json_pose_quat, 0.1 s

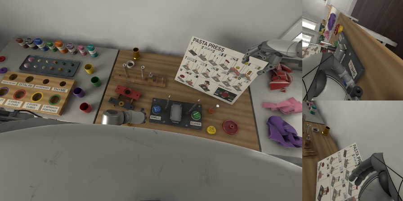R 526 -368 1153, 0 0 -100, 81 58 0, 58, tips 13 14 134, 25 88 136, 7 88 135, -11 44 71. L 328 105 844, 50 0 -87, -1 100 0, 6, tips 16 -35 134, 18 -65 135, 7 -48 69, -11 -46 61. Base. Head 9 66. Camera 112 8 1582, 40 6 -91, 15 -99 0
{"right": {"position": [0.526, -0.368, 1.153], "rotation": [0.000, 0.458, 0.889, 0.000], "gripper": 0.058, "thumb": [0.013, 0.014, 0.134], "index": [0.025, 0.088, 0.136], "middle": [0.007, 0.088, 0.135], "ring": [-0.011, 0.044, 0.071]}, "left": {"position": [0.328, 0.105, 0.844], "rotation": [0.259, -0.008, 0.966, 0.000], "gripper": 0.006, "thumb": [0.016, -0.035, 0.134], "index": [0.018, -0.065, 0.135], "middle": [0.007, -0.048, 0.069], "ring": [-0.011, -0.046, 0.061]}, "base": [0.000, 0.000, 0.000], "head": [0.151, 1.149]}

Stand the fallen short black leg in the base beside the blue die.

{"right": {"position": [0.526, -0.368, 1.154], "thumb": [0.013, 0.013, 0.134], "index": [0.026, 0.088, 0.136], "middle": [0.007, 0.089, 0.135], "ring": [-0.011, 0.044, 0.070]}, "left": {"position": [0.330, 0.102, 0.870], "rotation": [0.251, -0.008, 0.968, -0.001], "gripper": 0.000, "thumb": [0.019, -0.056, 0.127], "index": [0.020, -0.045, 0.127], "middle": [0.007, -0.048, 0.068], "ring": [-0.011, -0.047, 0.060]}}
